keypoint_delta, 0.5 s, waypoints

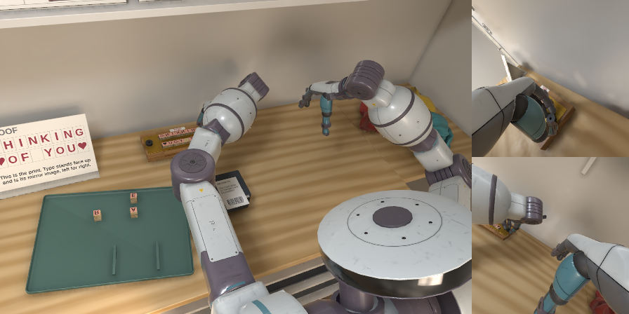R 356 773 950, 0 100 0, -39 0 92, 119, tips 21 -14 152, 30 130 154, 6 130 155. L 31 970 1065, -2 100 0, 100 2 0, 18, tips 22 -40 152, 34 -77 154, 9 -78 154. Base. Camera 1018, 9 72 69, 99 -12 0

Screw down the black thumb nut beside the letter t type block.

R499499499i500500500m500500500 L497500497479499486529500523t499494499i499505499m500504499 B500500500
